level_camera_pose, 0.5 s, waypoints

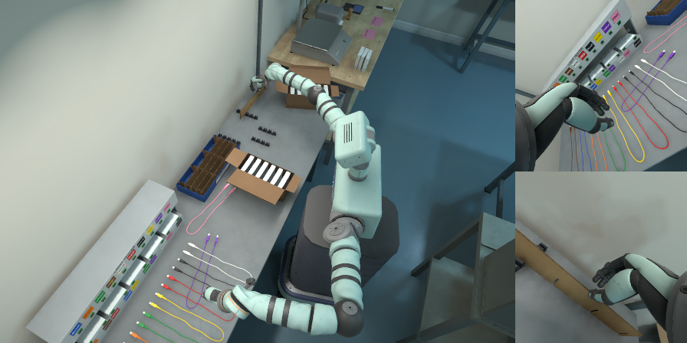R 28 1259 1469, -5 100 3, -84 -6 54, 12, tips 13 27 105, 20 52 105, 6 52 106. L -101 1125 281, 0 100 0, 93 0 -37, 13, tips 13 -27 105, 20 -53 105, 6 -53 106. Base. Camera 1348, 3 81 58, 100 -3 0
R507815617495600503416494554012t500500500i500500500m500500500 L475781320500600500593500463013t500500500i500500500m500500500 B500500500

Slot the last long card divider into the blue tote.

R507822617 L475781320500600500593500463014
